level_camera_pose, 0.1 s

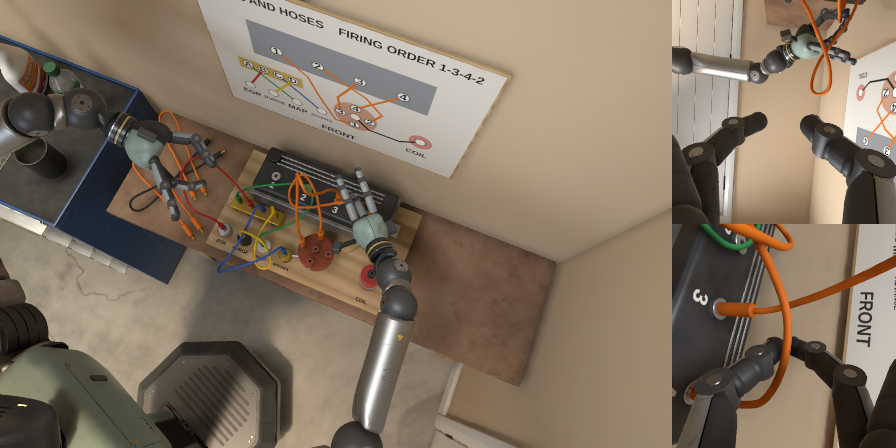R 36 1090 396, -36 34 87, -14 -94 32, 0, tips 0 -8 146, 23 100 132, 0 7 147, -23 102 129. L -260 863 371, 84 42 -34, 37 1 93, 27, tips 0 23 145, 23 -100 132, 0 -22 146, -23 -102 130. Base. Camera 1309, 0 96 29, 100 0 0
R509773349464534587486406532000t500500500i500500500m500500500r500500500 L435716343584542466537501593027t500500500i500500500m500500500r500500500 B500500500

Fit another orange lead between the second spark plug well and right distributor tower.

Rt500505498i500499501m500494497r500494505 Li500496497m500499500
